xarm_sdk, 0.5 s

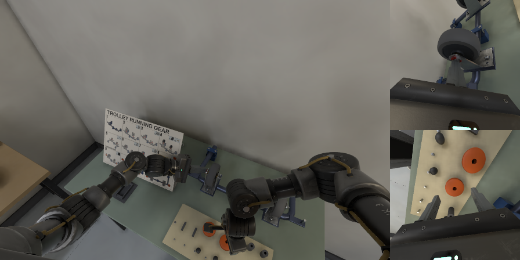R 305 -87 62, 0 0 -100, 94 33 1, 74. L 534 40 136, 28 -89 -37, -55 17 -82, 0. Base. Camera 130 13 817, 68 10 -73, 15 -99 0
right.set_servo_cartesian([304.7, -87.1, 62.4, 179.7, -0.1, 109.5])
right.set_gripper_position(571)
left.set_servo_cartesian([534.2, 40.3, 135.6, -114.4, -25.9, -151.5])
left.set_gripper_position(0)
base.move(0.0, 0.0, 0.0)

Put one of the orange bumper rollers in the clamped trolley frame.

right.set_servo_cartesian([303.8, -85.7, 48.2, 180.2, -0.2, 109.5])
left.set_servo_cartesian([533.5, 38.7, 136.0, -114.4, -25.9, -151.6])
